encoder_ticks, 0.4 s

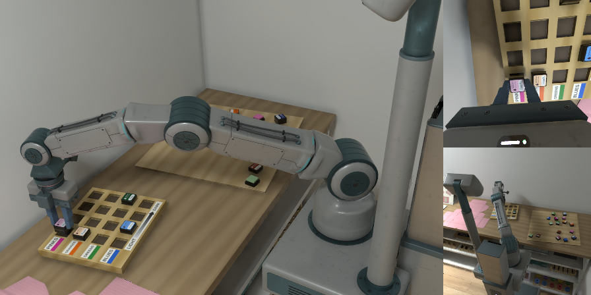R joints -36 62 -17 46 15 74 101, 664 349 57, 0 0 -100, -97 -23 0, 32. Torso joints 505. Base. Camera -219 945 877, 46 -70 -54, -85 -52 -5
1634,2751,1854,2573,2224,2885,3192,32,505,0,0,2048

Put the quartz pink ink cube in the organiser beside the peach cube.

1633,2761,1855,2581,2226,2867,3196,20,505,0,0,2048
